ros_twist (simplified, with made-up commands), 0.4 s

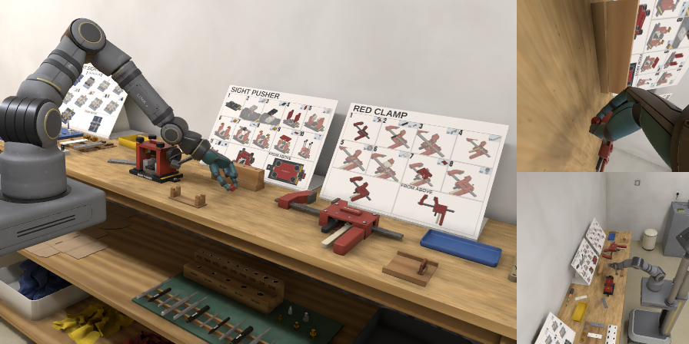R 487 -227 32, -15 -70 -70, 98 -20 -1, 6, tips 13 25 105, 13 50 106, 5 38 53. Base. Camera -444 -924 422, 80 53 -28, 57 -82 7

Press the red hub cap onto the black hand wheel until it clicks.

twist: {linear: {x: -0.005, y: -0.016, z: -0.036}, angular: {x: -0.08, y: 0.02, z: -0.07}}
gripper: {position: 0.000}
thumb: {thumb_x: 0.000, thumb_y: -0.012, thumb_z: 0.005}
index: {index_x: -0.002, index_y: 0.011, index_z: 0.006}
middle: {middle_x: 0.000, middle_y: 0.000, middle_z: 0.000}
cmd_vel: {linear: {x: 0.000, y: 0.000}, angular: {z: 0.000}}
